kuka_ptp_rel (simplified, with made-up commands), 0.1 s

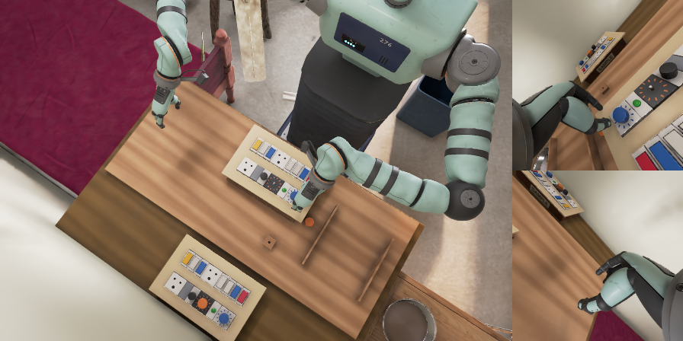R joints 53 88 -42 113 89 -74 66, 512 -353 169, 0 0 -100, 100 0 0, 36, tips 13 6 104, 13 72 105, 5 36 63. L joints 80 46 -71 113 76 -102 118, 503 65 108, 1 0 -100, -100 0 -1, 10, tips 13 -24 104, 13 -56 105, 5 -37 59. Torso joints 253. Base. Camera 707 57 1107, -20 -13 -97, -55 83 0

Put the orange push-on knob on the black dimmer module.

R: PTP_REL {A1 -0.02, A2 -0.10, A3 -0.03, A4 -0.20, A5 0.00, A6 0.05, A7 -0.16}
R: GRIP(35.9)
L: PTP_REL {A1 -1.84, A2 1.75, A3 0.35, A4 -0.97, A5 -1.61, A6 2.96, A7 -3.42}
L: GRIP(23.9)
L: SET_index({index_x -0.2, index_y -1.0, index_z 0.2})
L: SET_middle({middle_x 0.0, middle_y 0.1, middle_z 1.9})
